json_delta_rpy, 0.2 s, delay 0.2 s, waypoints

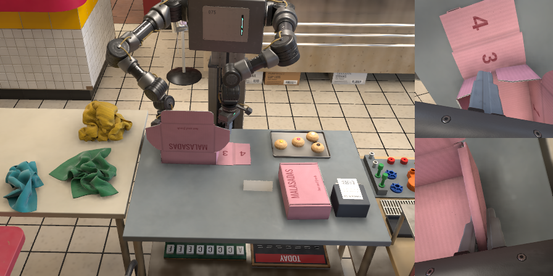R 556 -230 808, 43 3 -90, 8 -100 0, 9. L 516 59 900, -1 -1 -100, 91 -42 0, 0. Camera 2071 164 2092, -78 -10 -62, -13 99 0

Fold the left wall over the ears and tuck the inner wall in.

{"right": {"position": {"x": -0.8, "y": 1.0, "z": -9.1}, "rotation": {"roll": -0.6, "pitch": 0.5, "yaw": 0.0}, "grip": 0.00}, "left": {"position": {"x": -6.4, "y": 31.8, "z": -1.7}, "rotation": {"roll": 0.0, "pitch": 0.6, "yaw": -18.8}}}
